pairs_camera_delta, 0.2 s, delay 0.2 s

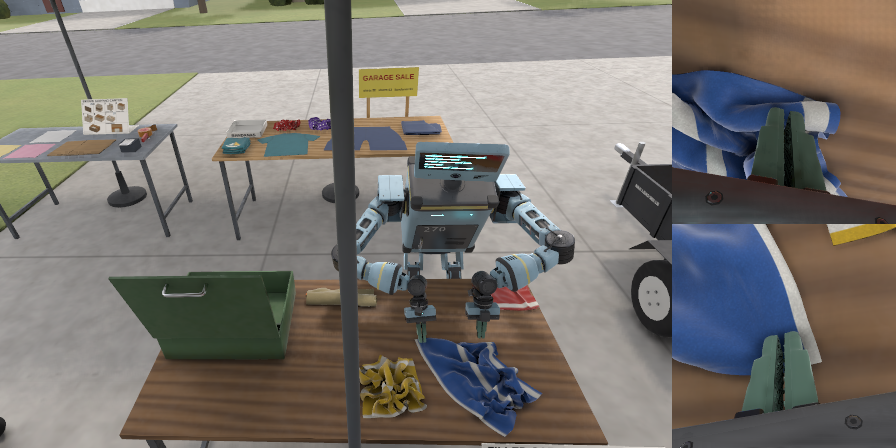R 329 438 1557, 10 99 7, -99 10 1, 4. L 539 411 1519, 4 96 27, 100 -2 -8, 3. Base. Camera 1265, -5 -83 -56

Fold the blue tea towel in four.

R: position x=-1 y=+2 z=+2 rotation rx=+0.3 ry=+0.0 rz=+0.1 grip=+3 | L: position x=-13 y=+33 z=+2 rotation rx=-0.1 ry=-0.2 rz=-0.2 grip=+3 | base forward=+0 left=+0 turn_left=+0.0
